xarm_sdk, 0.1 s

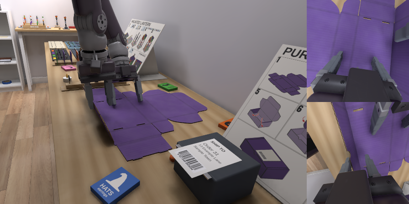R 385 -23 61, 6 0 -100, 100 1 6, 44. L 497 54 20, 1 -53 -85, -100 -2 0, 89. Base. Camera 267 -589 318, 42 81 -40, 90 -44 6
right.set_servo_cartesian([385.2, -23.0, 60.7, 176.3, 0.2, 90.5])
right.set_gripper_position(397)
left.set_servo_cartesian([497.5, 54.1, 20.1, 180.0, -32.3, -88.8])
left.set_gripper_position(809)
base.move(0.0, 0.0, 0.0)

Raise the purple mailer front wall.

right.set_servo_cartesian([385.5, -26.4, 68.5, 176.7, 0.2, 90.5])
right.set_gripper_position(396)
left.set_servo_cartesian([494.4, 52.5, 5.8, 179.5, -31.8, -89.5])
left.set_gripper_position(814)
